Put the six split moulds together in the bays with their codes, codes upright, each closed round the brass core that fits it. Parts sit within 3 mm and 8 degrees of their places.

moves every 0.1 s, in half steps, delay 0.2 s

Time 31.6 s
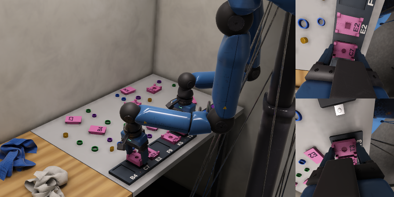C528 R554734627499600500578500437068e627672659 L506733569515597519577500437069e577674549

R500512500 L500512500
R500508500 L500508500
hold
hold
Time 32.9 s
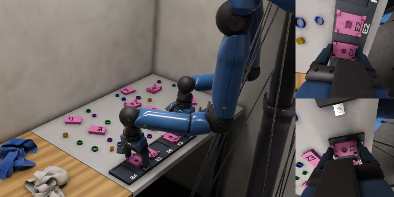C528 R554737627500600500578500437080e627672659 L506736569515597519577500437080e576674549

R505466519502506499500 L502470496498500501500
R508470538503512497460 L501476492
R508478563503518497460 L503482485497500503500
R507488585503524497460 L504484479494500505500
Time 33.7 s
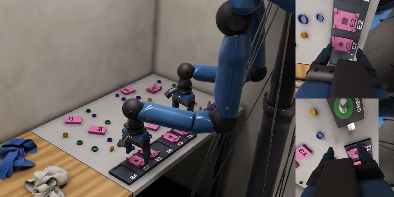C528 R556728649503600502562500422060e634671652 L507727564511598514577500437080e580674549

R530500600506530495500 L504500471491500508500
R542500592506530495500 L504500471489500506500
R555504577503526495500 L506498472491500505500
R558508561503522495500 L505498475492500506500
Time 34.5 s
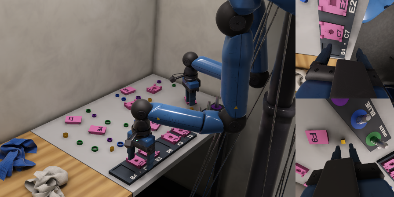C528 R571730683511599503529500404029e632670637 L509727552502600502577500437080e588673549

R500506500 L501500494498500501500
R500502500
hold
hold
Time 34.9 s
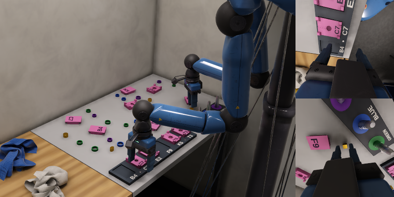C528 R572733684512599504528500404029e632670637 L509727550500600500578500437080e589673550

R500508500
R500516500
R500520500
R500520500500500500490
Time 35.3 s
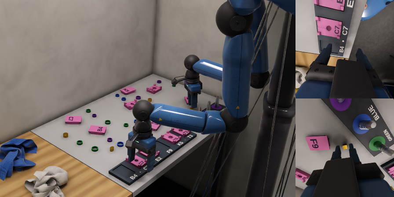C528 R573734684512599504528500404029e632670637 L509727550500600500577500437080e589673549

R500514500
R500508500
R500504500
R500502500
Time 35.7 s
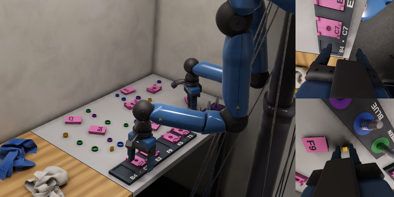C528 R572738684512599504528500404023e631670637 L509727550500600500577500437080e589673549

hold
R500500500500500500489
hold
hold
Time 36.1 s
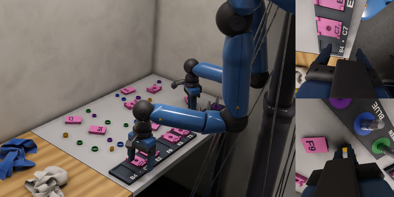C528 R572738684512599504528500404014e631670637 L509727550500600500577500437080e589673549

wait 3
R500490500
R500478500500498500500
R498464494500494500500
R493454485500484500500
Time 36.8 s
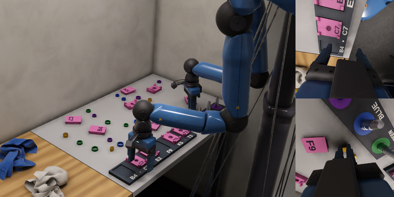C528 R572737684512599504528500404014e631670637 L509727550500600500577500437080e589673549

R481456467500464500500
R469464450500444500500
R462480435499428498500
R457494429497420500500
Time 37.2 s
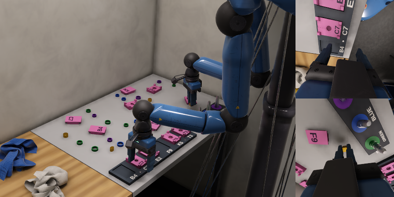C528 R569728679511599507547501412014e635670640 L509727550500600500577500437080e589673549

R455500426498418501500
R456502425498418501500
R455502423497416500500
R454500424499416498500
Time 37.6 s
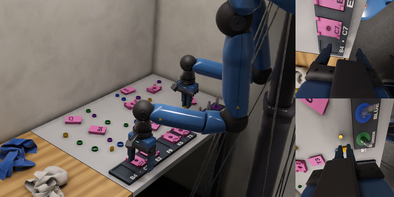C528 R560726663506599512588501453014e636670650 L509727550500600500577500437080e589673549

R452500423500418500500
R454500421498418501500
R454500421497416500500
R454502421499416498500
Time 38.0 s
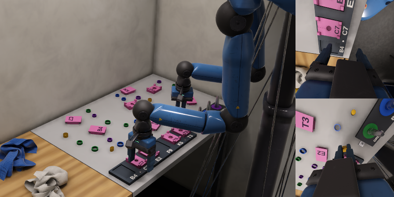C528 R551726646498599513599500514014e629672656 L509727550500600500577500437080e589673549

R454500421500418500500
R455500423498418501500
R455500423497418500500
R457500422499418498500
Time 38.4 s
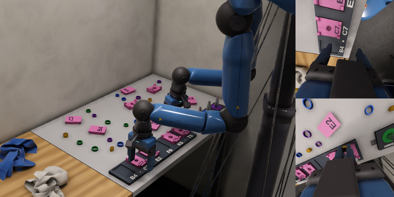C528 R542726631492599510577499564014e620673656 L509727550500600500577500437080e589673549

R455498420500416500500
R457498422500416500500
R457498422500418500500
R458498423498418501500
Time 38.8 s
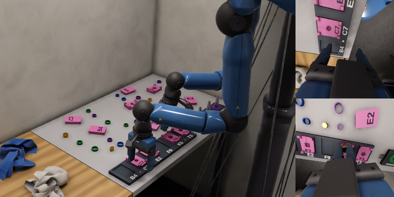C528 R532726612488599503516499599014e606674649 L509727550500600500577500437080e589673549

R461500424497420500500
R460500426499422498500
R465500433500430500500
R471504446500442500500
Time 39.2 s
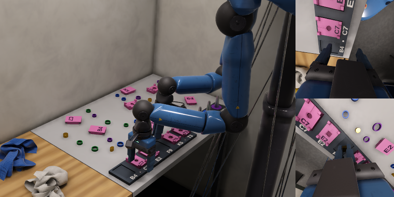C528 R523726594489599495456500590014e594672641 L509727550500600500577500437080e589673549

R480508462498458501500
R488512476498474501500
R495514488500488500500
R500510497500496500500
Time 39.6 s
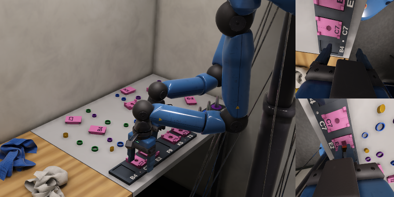C528 R517728584492599491425500566014e587669635 L509727550500600500577500437080e589673549

R501506502
R501504502
R500502500
hold
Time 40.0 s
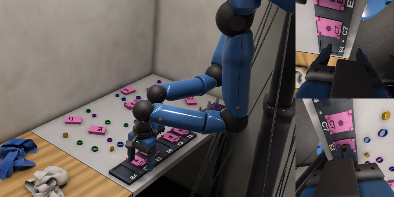C528 R517730583492599490423500563014e586669635 L509727550500600500577500437080e589673549

R500500500
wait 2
R498504501
R498510501
R500512500
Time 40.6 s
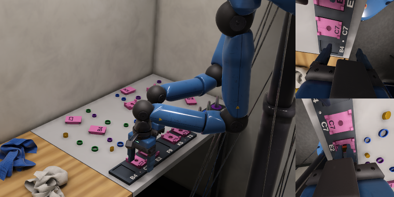C528 R517730583492599491423500563014e586669635 L509727550500600500577500437080e589673549

R500510500
R500510500
R500510500
R500510500
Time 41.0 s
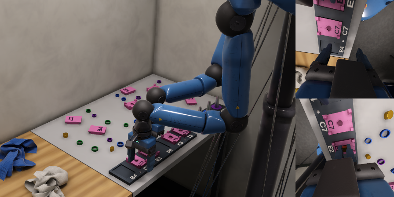C528 R517733583492599491423500563014e586669635 L509727550500600500577500437080e589673549

R500510500
hold
hold
R500502500500500500510
